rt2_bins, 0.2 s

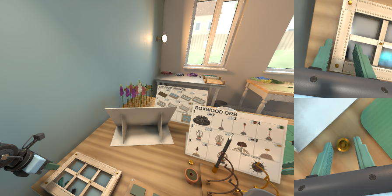R 193 -797 16, 40 12 -91, 27 -96 0, 38. L 637 242 85, 30 -29 -91, -70 -71 0, 38. Base. Head -24 26. Camera 200 -38 567, 82 -37 -44, -41 -91 0

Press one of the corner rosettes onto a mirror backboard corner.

0 130 129 123 128 128 128 167 128 128 128 128 128 128 167 128 128 128 128 128
